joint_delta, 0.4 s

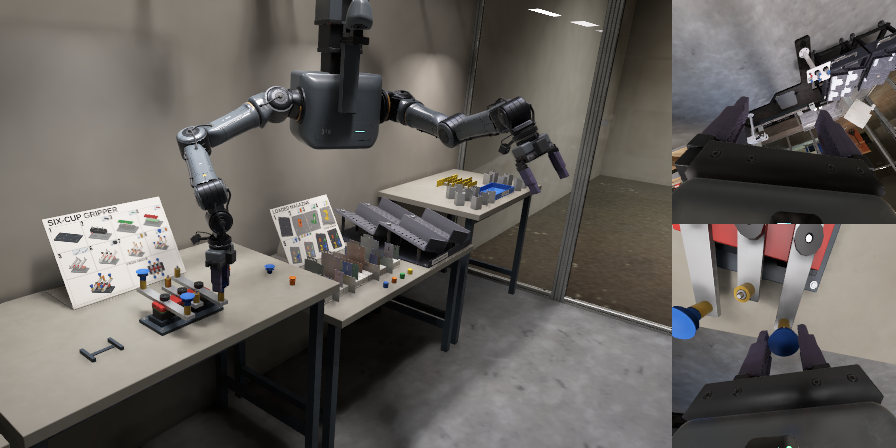R joints 35 67 -54 79 -70 -15 39, 413 -513 975, 0 1 -100, -81 59 0, 39. L joints 78 8 -22 37 -18 -87 21, 808 307 1358, 43 37 -83, -9 93 36, 94. Torso joints 633. Base. Camera 1877 -744 1658, -88 36 -31, 36 93 5

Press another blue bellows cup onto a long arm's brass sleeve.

R503504501506492497505490 L502500500498500501499500 B500500500
